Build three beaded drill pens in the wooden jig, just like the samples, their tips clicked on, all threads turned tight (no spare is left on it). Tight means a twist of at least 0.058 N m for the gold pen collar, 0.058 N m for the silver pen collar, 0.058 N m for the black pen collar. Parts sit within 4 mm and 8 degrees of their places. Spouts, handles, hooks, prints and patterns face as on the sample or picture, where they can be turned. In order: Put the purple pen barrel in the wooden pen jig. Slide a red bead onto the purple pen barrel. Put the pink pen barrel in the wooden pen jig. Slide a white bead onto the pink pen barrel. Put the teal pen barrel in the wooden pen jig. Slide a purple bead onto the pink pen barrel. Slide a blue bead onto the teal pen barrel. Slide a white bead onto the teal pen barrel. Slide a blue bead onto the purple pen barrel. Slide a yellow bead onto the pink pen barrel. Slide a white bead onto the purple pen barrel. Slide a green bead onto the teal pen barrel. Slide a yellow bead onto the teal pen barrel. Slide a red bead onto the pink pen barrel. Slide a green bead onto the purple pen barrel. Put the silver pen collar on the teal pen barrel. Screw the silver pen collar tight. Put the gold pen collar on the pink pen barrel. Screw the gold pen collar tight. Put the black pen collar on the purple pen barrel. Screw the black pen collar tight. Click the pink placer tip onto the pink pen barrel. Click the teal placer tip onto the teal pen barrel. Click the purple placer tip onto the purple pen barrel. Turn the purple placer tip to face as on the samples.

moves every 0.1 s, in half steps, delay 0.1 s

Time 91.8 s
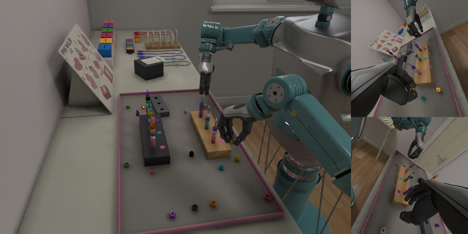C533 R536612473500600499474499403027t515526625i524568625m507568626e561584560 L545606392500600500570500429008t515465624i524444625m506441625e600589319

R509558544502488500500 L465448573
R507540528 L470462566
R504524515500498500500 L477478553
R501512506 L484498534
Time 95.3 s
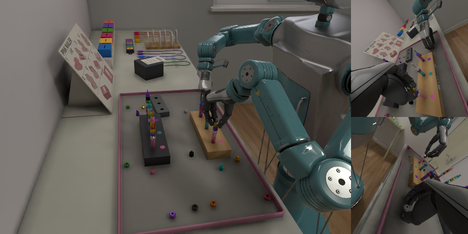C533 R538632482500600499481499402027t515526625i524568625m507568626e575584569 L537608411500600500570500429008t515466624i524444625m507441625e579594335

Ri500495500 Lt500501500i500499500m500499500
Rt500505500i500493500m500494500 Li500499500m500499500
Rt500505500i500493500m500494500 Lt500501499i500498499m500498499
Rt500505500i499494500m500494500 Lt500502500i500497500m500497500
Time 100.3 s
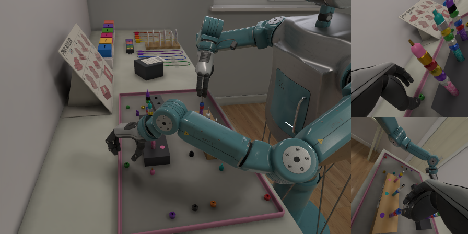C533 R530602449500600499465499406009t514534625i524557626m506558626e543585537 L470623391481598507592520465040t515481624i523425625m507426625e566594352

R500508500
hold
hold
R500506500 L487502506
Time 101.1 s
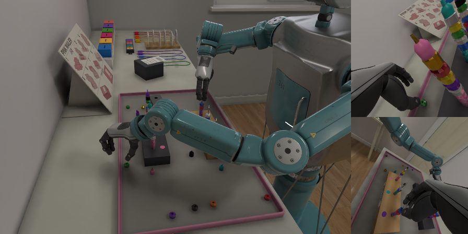C533 R530606449500600500465499406009t514534625i524557626m506558626e544588538 L463625393481598507592520465040t515481624i523425625m507426625e562592359

R500514500t501506498m500497498 L493518503
Rt500502500i500499500m500499500 L498516502500498500500
R500502500t500499500i499501500m500501500 L500514500
Rt500499500i499502500m500501500 L502510500
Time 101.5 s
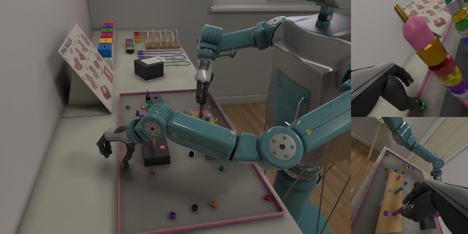C533 R531608449500600499465499406011t514532625i524558626m507559626e545589538 L462628394481598507592520466040t515480624i523425625m507426625e561592361

R498500500t500498500i500502500m500502500 L505510497
R498492500t500498500i500503500m500503500 L507510495
R498480500t500495500i500506500m500506500 L511512496t501502501
R493462503500502500500t501494500i500508500m500507500 L515510495t501504501
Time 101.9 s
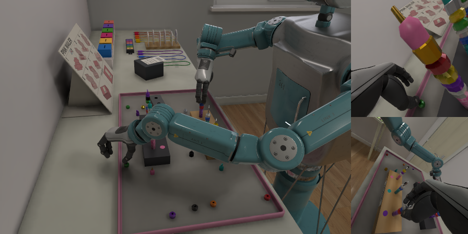C533 R530606449499600499465499406018t514530625i523562626m507563626e544588538 L463628393481598507592520466037t515477624i523425625m507426625e562593359

R483448507t501496500 L519510493e514508478
R465448516500504500500 Lt500506501
R447458525500506500500 L505508497t499507501
R429482534500506500500 L498500498
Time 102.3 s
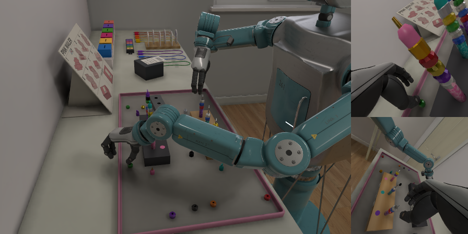C533 R525597452499600499463499407027t515526625i524568626m507568626e542583538 L466628392481598507592520466037t516478624i523425625m507426625e564594357

R416504540500506500500 L496492499t499502501i500502500m500502500
R412524541500506500500 L498486500498506498500t500496500i500505500m500504500
R411534543500508500500 L502480500497512495500t500494500m500504500
R414540542500508500500 L507480497495520493500t500494499i500505500m500504500
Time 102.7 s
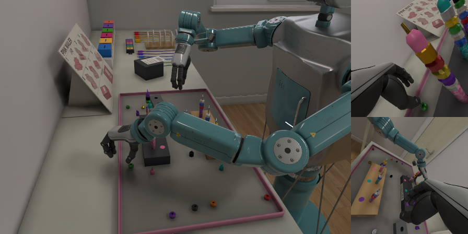C533 R506600461500600499458499409027t515526625i524568626m507568626e544583541 L465625392483598507591518462033t515478625i523429625m507429625e563591357

R416544540502508500500 L511480494493526491500i500501500m500501500
R418548539502508502500 L517484493492530488500t500493499i500503500m500503500
R418552539500508502500 L521488494492532488500t500501500i501500500m500500501
R420554539500506502500 L523494494494532489500t500497500i500503500m500502500
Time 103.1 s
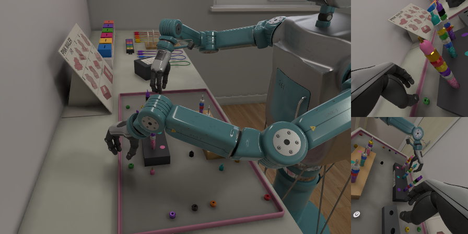C533 R491608468500600500454500411027t515526625i524568626m507568626e545584541 L468622391491599504584510446025t515472624i523432625m507432625e561587357

R425552536500506502500 L524500492494530489500t500502501i501500500m500501500
R440550528500506500500 L517504493494524489500i500499500
R455544523502506500500 L509510495495516491500i500499500
R473534514 L504508499497508495500
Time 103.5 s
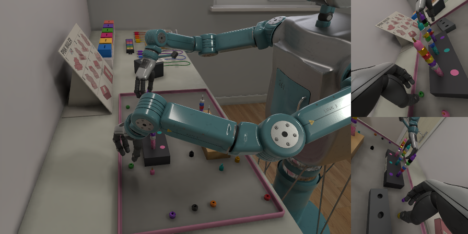C533 R476619475501600499450500413027t515526625i524568626m507568626e543587537 L473622390499600501572502430027t515474625i524432625m507433625e559583359

R487522506 L502504500
R496512501
L500502500500500500500
R500502500
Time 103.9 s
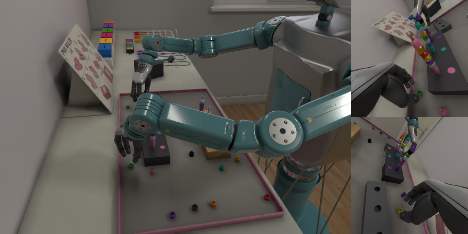C533 R473623477500600500449500414027t515526625i524568626m507568626e543588535 L473623390500600500570500429027t515474625i524432625m507433625e558582360

hold
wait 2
L500512500
L500524500
L500532502
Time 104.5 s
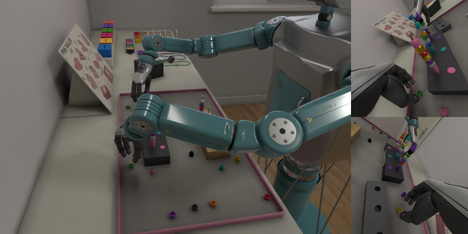C533 R474623477500600500449500414027t515526625i524568626m507568626e543588535 L473624390500600500570500429027t515474625i524432625m507433625e558583360

L498534502
L500528500
L500518500
L500508500
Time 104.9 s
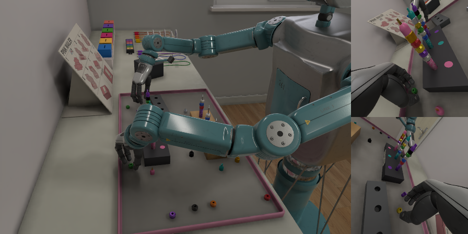C533 R474623477500600500449500414027t515526625i524568626m507568626e543588535 L473631390500600500570500429027t515474625i524432625m507433625e558585362

hold
hold
Lt500496500i500503500m500503500
Lt500494500i500505500m500505500
Lt500494500i500505500m500505500
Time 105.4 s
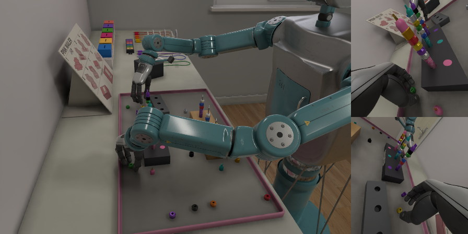C533 R474623477500600500449500414027t515526625i524568626m507568626e543588535 L473632390500600500570500429025t515473625i524433625m507433625e558586362

Lt500494500i500505500m500505500
Lt500495500i500505500m500505500
Lt500495500i500505500m500505500
Lt500499500i500505500m500501500
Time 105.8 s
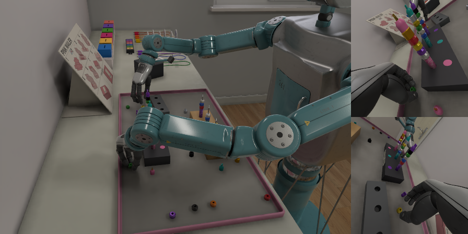C533 R474623477500600500449500414027t515526625i524568626m507568626e543588535 L473632390500600500570500429011t515466625i524440626m507440626e558586362

Lt500495498i499501499m500502499
Lt501490496i499502498m500503498
hold
Lt500492498i499503499
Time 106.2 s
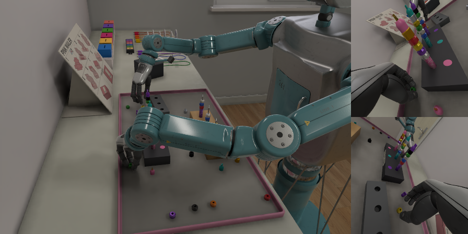C533 R474623477500600500449500414027t515526625i524568626m507568626e543588535 L473632390500600500570500429009t516465624i524441625m507441625e558586362

Li499504499m499504498
hold
hold
hold
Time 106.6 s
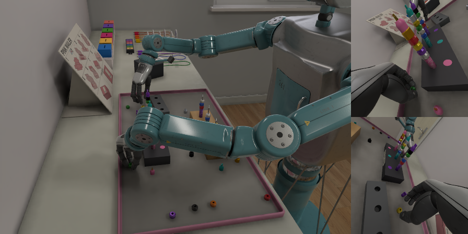C533 R474623477500600500449500414027t515526625i524568626m507568626e543588535 L473632390500600500570500429008t516464624i524440625m506441625e558586362

hold
L500498500
L500490500
L500478500
L500458500
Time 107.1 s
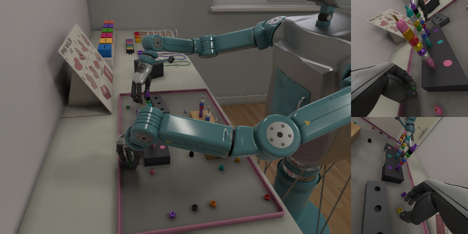C533 R474623477500600500449500414027t515526625i524568626m507568626e543588535 L473631390500600500570500429008t516464624i524440625m506441625e558585362

L502438502
L508418503t499492498
L513404506
L518400511e498460479
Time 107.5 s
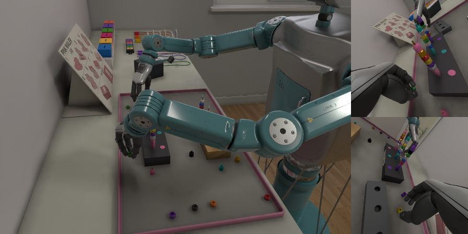C533 R473623477500600500449500414027t515526625i524568626m507568626e543588535 L474619390500600500570500429008t516464624i524440625m506441625e558581359

L526400517
L537404523
L547412531
L560426539t499491496i499505498m500505498
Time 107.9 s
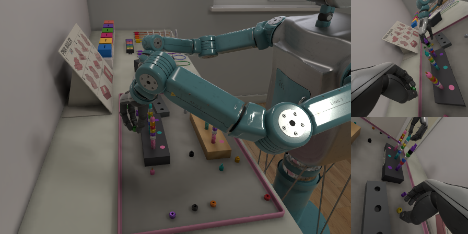C533 R474623477500600500449500414027t515526625i524568626m507568626e543588535 L480596394499600500570500429008t516464625i524440625m506441625e558573354

L571442547t499490496
L580466553t499489496i499506498m500506498
L585486558
L587502558
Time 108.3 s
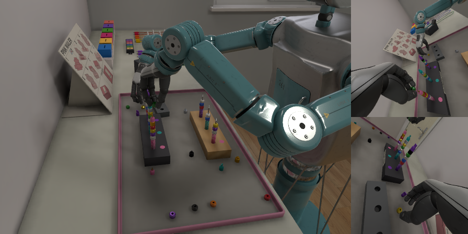C533 R474623477500600500449500414027t515526625i524568626m507568626e543588535 L493585403499600500570501429008t515463624i523441625m506441625e560574351

L587512560
L587520558e509522493
L587524558e507520497
L586526556
